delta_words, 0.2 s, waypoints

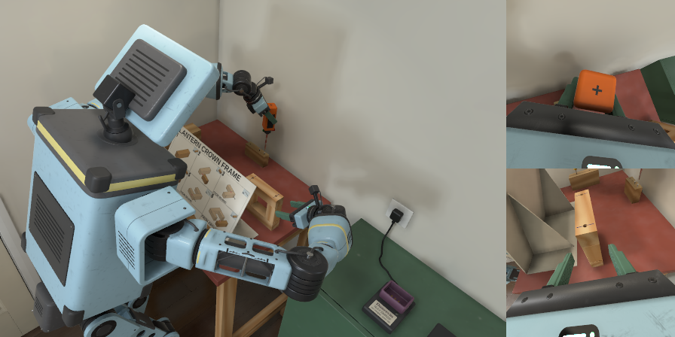R 191 940 902, -60 50 63, 73 0 69, 64. L 142 826 1292, 62 77 17, 26 0 -97, 42. Base. Camera 1072, 5 65 76, 100 -8 0

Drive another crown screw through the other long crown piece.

R right 0 tipaway 0 L up 1 close 10
